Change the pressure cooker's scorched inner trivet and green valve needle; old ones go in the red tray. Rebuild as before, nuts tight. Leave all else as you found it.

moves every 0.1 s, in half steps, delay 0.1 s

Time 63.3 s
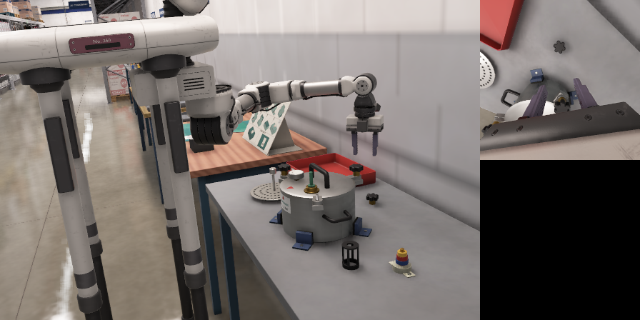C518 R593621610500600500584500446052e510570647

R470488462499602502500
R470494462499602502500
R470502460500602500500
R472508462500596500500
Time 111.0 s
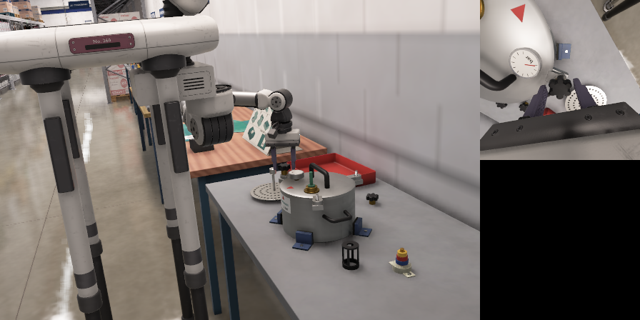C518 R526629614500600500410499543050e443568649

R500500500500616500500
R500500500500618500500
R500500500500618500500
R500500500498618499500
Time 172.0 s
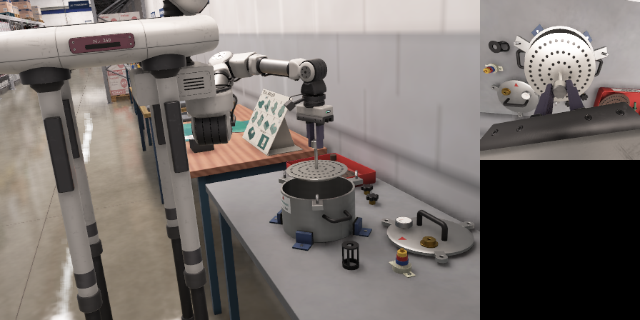C518 R549606587500600500442500581025e482544648

R500566500
R498576499
R500578500
R500578500
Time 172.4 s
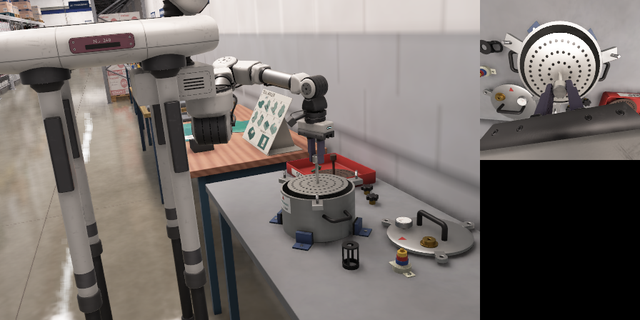C518 R549619587500600500442500581025e484549650

R500578500
R498578499
R498576499
R500562500
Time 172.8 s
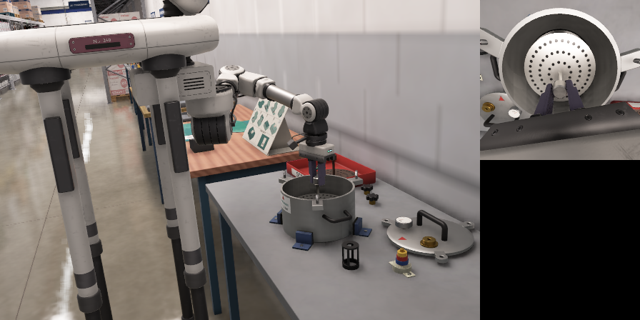C518 R549639587500600500442500581025e489558652

R499544502
R499530502e506524502
R498520499
hold
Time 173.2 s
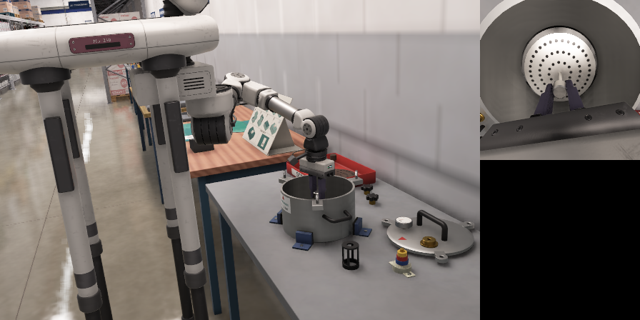C518 R549648587500600500442500581025e491563652

hold
R500498500
hold
hold
hold
R500500500500500500517
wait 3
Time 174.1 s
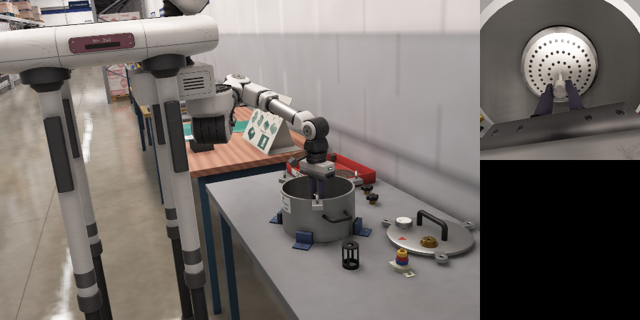C518 R549649587500600500442500581025e491563652

hold
hold
hold
hold
R500486500
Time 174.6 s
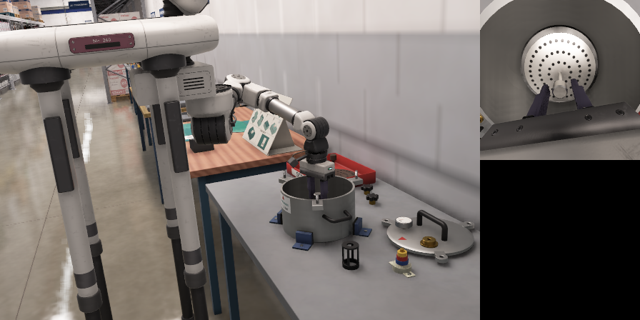C518 R549649587500600500442500581042e491563652

R500468500
R500440500
R502418499500500500497
R515420492500494500500
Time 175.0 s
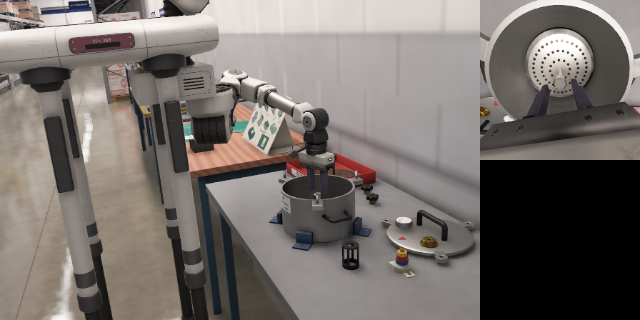C518 R549637587500600500442500581042e488557651

R532438482500484500497
R563464471500472500500
R587486461500462500500
R596502458500456500500
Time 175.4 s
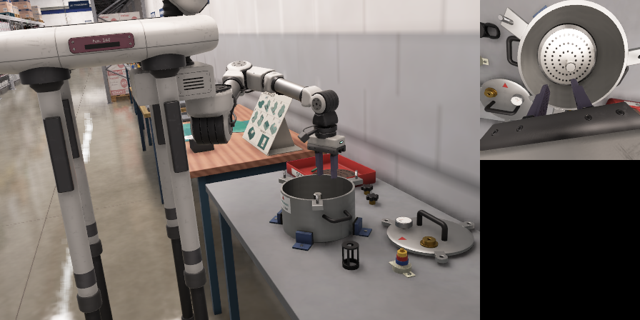C518 R561628581500600500427499569042e501552647

R597510456500456500500
R597516456501456498500
R596522458501456498500
R596526458501456498500
